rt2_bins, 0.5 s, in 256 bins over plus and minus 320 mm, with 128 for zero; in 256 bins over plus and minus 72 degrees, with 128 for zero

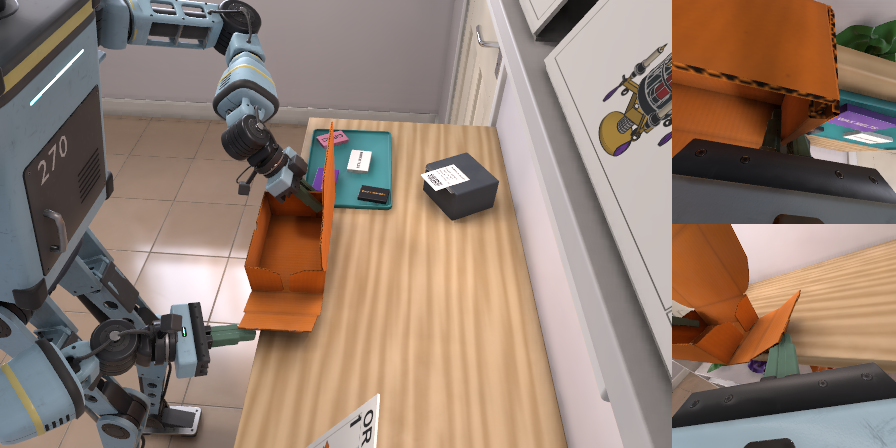R 410 -173 37, 88 41 -24, 39 -91 -12, 0. L 484 171 39, 66 1 -75, -3 100 -1, 9. Base. Camera 613 -734 811, -7 74 -67, 99 10 0

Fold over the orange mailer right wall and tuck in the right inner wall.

0 128 137 145 138 166 146 255 128 128 128 128 128 128 255 128 128 128
